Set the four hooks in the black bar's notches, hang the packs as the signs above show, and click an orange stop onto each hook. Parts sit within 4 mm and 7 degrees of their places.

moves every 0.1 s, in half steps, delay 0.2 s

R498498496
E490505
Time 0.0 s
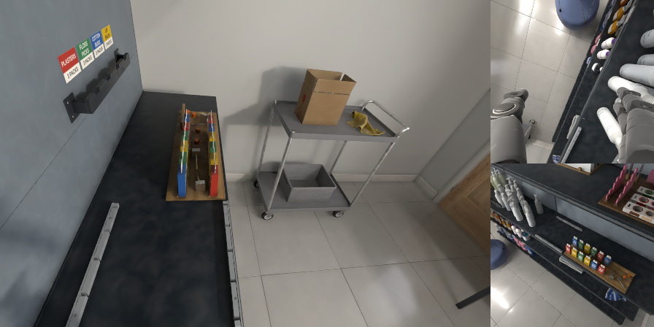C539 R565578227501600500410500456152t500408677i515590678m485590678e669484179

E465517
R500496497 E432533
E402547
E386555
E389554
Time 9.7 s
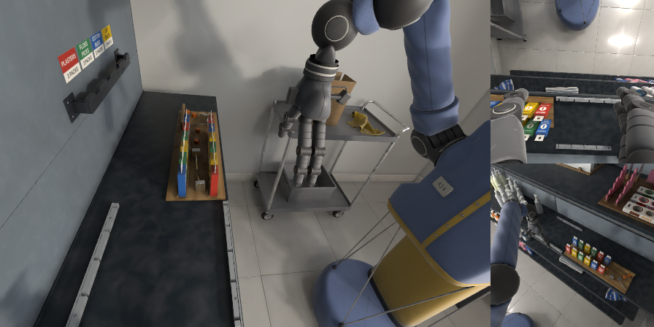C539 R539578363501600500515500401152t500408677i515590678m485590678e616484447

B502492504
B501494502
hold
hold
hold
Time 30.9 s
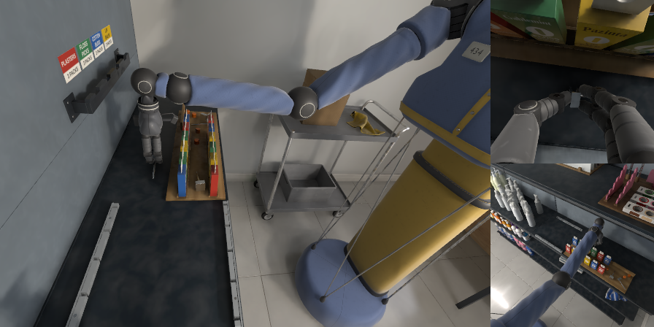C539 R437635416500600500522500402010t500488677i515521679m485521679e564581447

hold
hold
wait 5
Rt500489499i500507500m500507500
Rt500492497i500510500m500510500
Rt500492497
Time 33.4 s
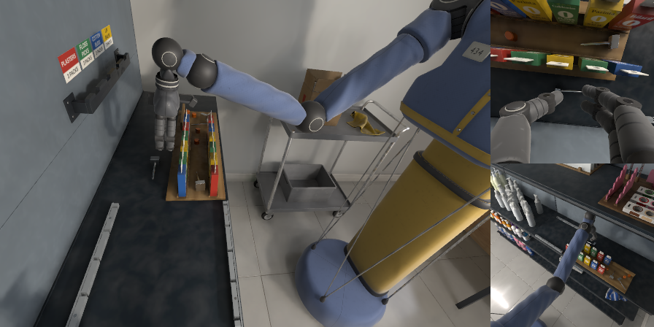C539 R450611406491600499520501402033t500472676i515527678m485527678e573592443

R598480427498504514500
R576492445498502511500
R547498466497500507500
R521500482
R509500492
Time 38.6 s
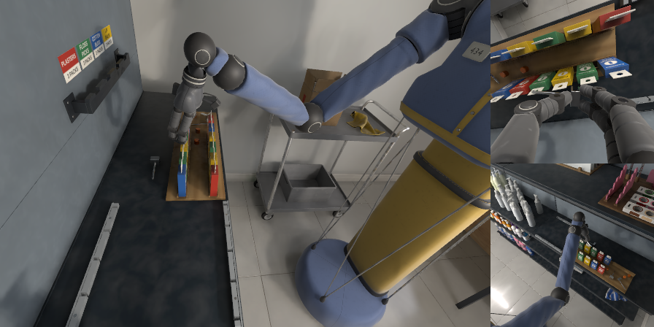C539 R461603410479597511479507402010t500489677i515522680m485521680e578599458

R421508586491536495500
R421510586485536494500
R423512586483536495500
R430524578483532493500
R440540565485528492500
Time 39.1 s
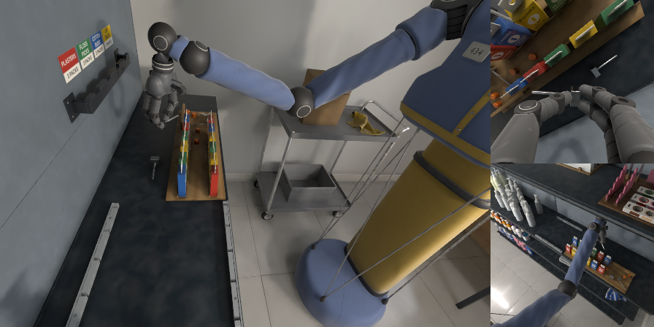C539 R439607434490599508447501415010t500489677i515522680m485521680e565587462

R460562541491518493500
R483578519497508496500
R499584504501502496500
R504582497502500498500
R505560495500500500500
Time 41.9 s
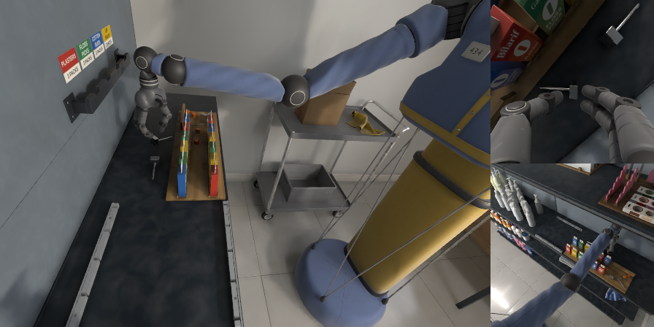C539 R428627447498600499432498427032t500472677i515526678m485527679e558576460

R564414558480522515500e543554529
R571422563482524515500
R576438569484526511500
R581464574489528506500
R586490579494532501500
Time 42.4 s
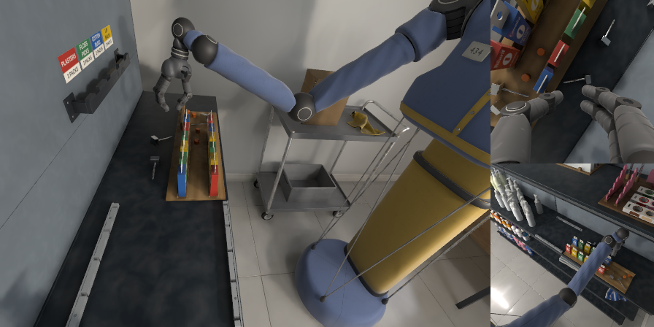C539 R444606462481597485421476444032t500472677i515526678m485527679e572594468

R588518579500532498500
R583538576503532495500
R578556570507532493500
R571560563509530490500e560532581
R554550548509524492500
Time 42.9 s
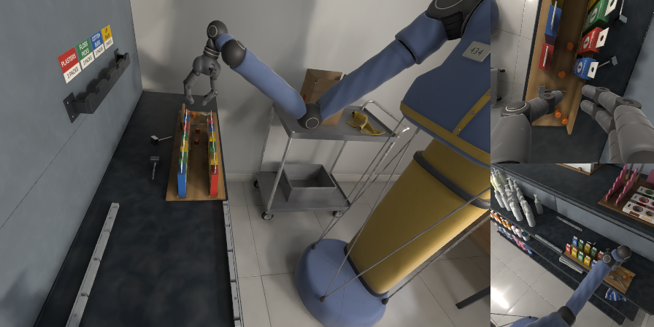C539 R466609483476596488409473470032t500472677i515526678m485527679e589610483

R535530529505514495500
R518512511503506495500
R509502503502502498500
hold
hold
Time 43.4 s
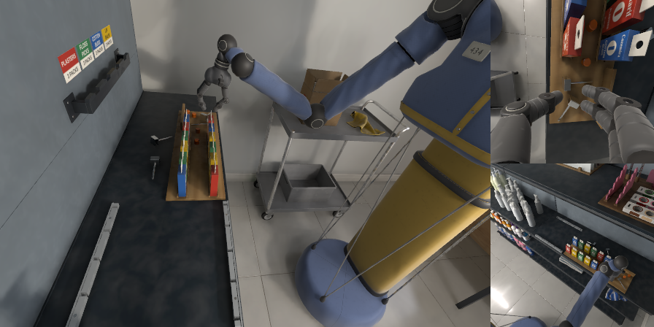C539 R476619492479598497404479483032t500472677i515526678m485527679e601615497

hold
R505532495502496488500
R505566491504494477500e488500465
R503566491503496481500e497506456
R501548494
R502528500
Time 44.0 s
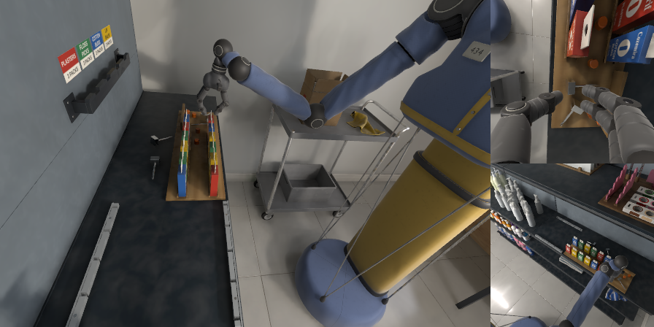C539 R477626492488599498403488480032t500472677i515526678m485527679e600615495

R504518499
hold
R502500498
hold
hold
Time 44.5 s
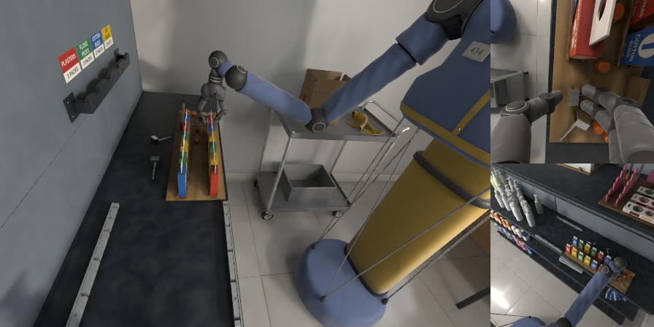C539 R476635492492600498402491480032t500472677i515526678m485527679e602617491

Rt500511500i500490500m500490499
Rt500513500
Rt500514499
Rt500511499m500496500
Rt500514497i500496499m500496500
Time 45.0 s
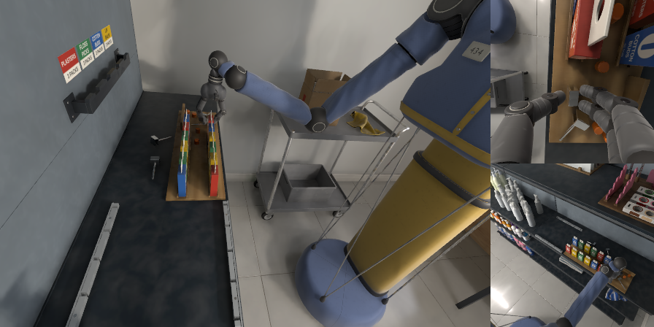C539 R476635491491600498402491480023t500477677i515523678m485523678e602617491

Rt500517495i500493498m500493499
Rt500520493i500490497m500489498
Rt500522490i500486495m500486496
Rt500523488i500483494m500484495
Rt500524486m500483494
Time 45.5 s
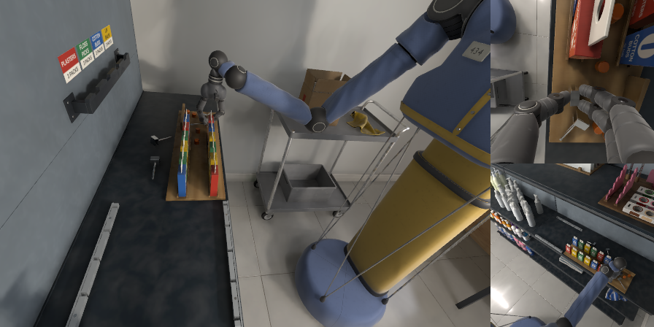C539 R476635491491600498402491480011t500488678i515521680m485521680e602617491

hold
hold
R500480498500498500500
R491460497500492502500
R467432497501480506500
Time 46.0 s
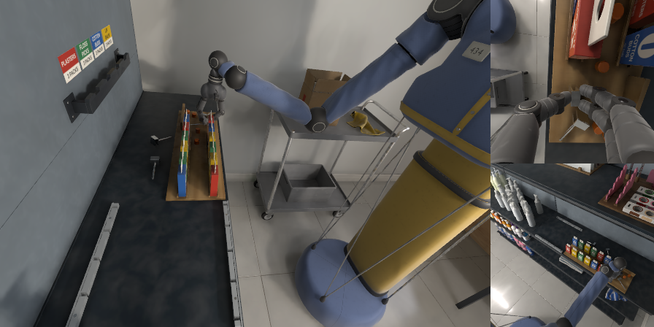C539 R476635491491600498402491480011t500489676i515522680m485522680e602617491

R445416497500468510500
R432410495500460512500
R428418492502456510500
R422448494503454508500
R416482495505452503500
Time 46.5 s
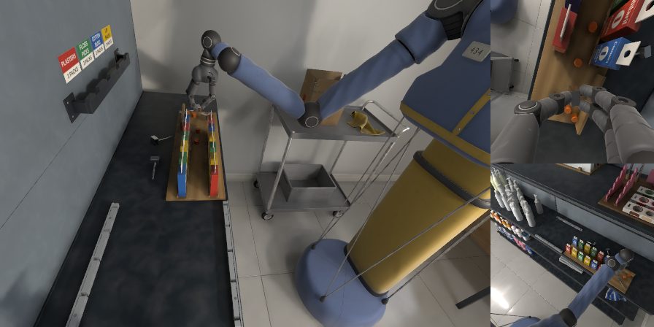C539 R465618491486599496410485459011t500489676i515522680m485522680e590610486

R424520494504456499500
R436544494504464497500
R446558495503468495500
R453562496503472495500
R455564497501472496500
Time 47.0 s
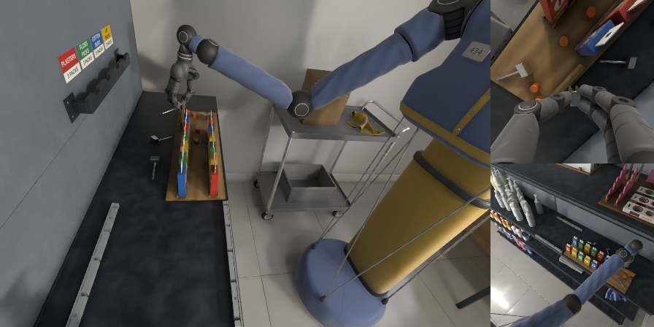C539 R442619489489599493436488424011t500489676i515522680m485522680e573596479

R457562497501474496500
R475546498502484498500
R496532499
R506520499
R506510499
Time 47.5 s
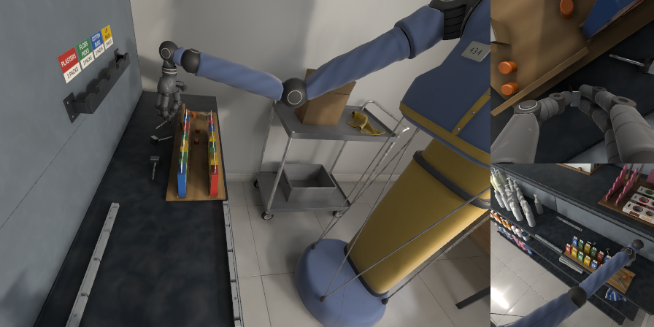C539 R431635489496600493453492412011t500489676i515522680m485522680e563584478

hold
R502498498
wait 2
Rt500488500i500503500m500503500
Rt500492497i500504500m500504500
Rt500492497i500506500m500506500
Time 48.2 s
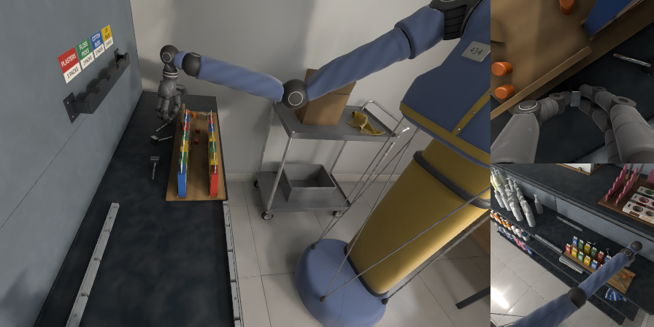C539 R431637489495600493453491412011t500489676i515522680m485522680e564585478

Rt500489498
Rt500489501i500501499m500502499
Rt500493503m500500499
Rm500499499
Rm500500499
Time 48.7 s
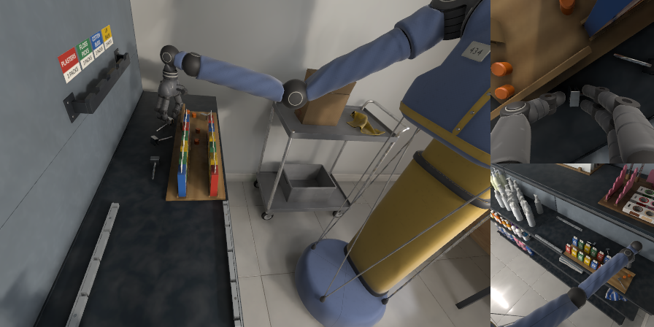C539 R431637489495600493453491412030t500474674i515527679m485527680e564586478

hold
hold
R504470499
R504446499
R502446500
R504460497
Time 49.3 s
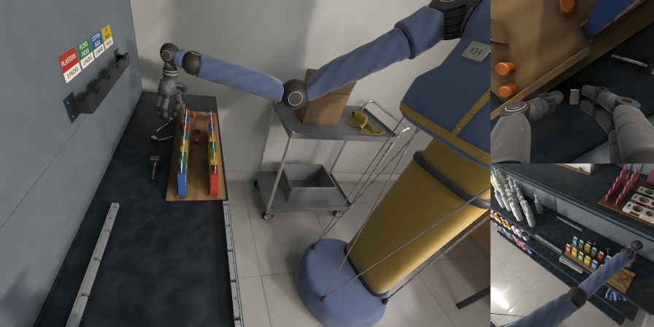C539 R431635489495600493453491412032t500472676i515526679m485527678e564585478

R502478498
hold
R504498499
R504496499
R504496497500506500500t500487497i500515495m500515495
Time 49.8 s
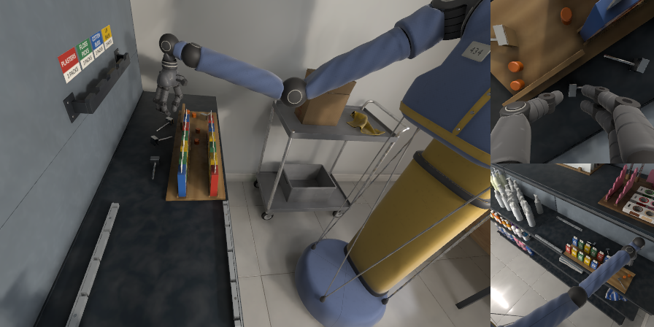C539 R431627489495600493453491412032t500472676i515526679m485527678e563584478

R498502486508538499500t500489490i500509481m500508481
R492510473514574500500t500494484m500506483
R489514469515592504500t500502485i500499487m500498487
R487514472511596506500t500505491i500492496m500492496
R487514472503598506500i500488499m500490499
